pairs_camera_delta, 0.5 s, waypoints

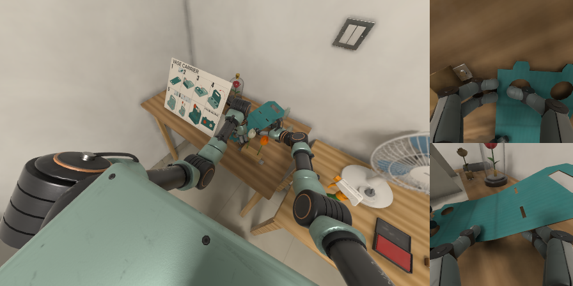R 273 -91 812, -37 -38 84, 91 -32 26, 71, tips 0 -45 146, 12 43 147, -12 43 147. L 134 -21 795, 11 54 83, -40 -74 54, 12, tips 0 17 130, 12 -12 131, -12 -12 131. Base. Head 29 54. Camera 638, 0 -59 -81

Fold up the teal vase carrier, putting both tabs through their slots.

R: position x=+3 y=+9 z=+11 rotation rx=+5.5 ry=+8.9 rz=-9.4 grip=-4 thumb thumb_x=+0 thumb_y=+3 thumb_z=+0 index index_x=+0 index_y=-3 index_z=+0 middle middle_x=+0 middle_y=-3 middle_z=+0 | L: position x=+0 y=+3 z=+4 rotation rx=-2.5 ry=-5.0 rz=+3.7 grip=-12 thumb thumb_x=+0 thumb_y=-3 thumb_z=-2 index index_x=+0 index_y=+2 index_z=-2 middle middle_x=+0 middle_y=+2 middle_z=+0 | base forward=+0 left=+0 turn_left=+0.0
